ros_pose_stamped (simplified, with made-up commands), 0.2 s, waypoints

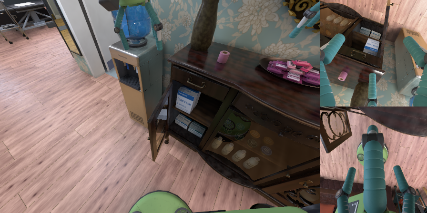R 433 -392 1293, 19 -1 -98, 1 -100 1, 85. L 477 7 1260, -4 -16 -99, -8 98 -16, 98. Camera 128 -5 1406, 65 -4 -76, -6 -100 0
right_pose: {position: {x: 0.4327, y: -0.3916, z: 1.2928}, orientation: {x: 0.996, y: 0.006, z: 0.094, w: 0.005}}
right_gripper: {position: 0.0852}
left_pose: {position: {x: 0.4773, y: 0.0071, z: 1.2603}, orientation: {x: 0.039, y: -0.996, z: 0.079, w: 0.024}}
left_gripper: {position: 0.0980}

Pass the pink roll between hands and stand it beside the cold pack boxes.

right_pose: {position: {x: 0.4348, y: -0.4058, z: 1.2498}, orientation: {x: 0.977, y: 0.018, z: 0.211, w: 0.003}}
right_gripper: {position: 0.0792}
left_pose: {position: {x: 0.4773, y: 0.0070, z: 1.2583}, orientation: {x: 0.082, y: -0.979, z: 0.177, w: 0.056}}
left_gripper: {position: 0.0950}
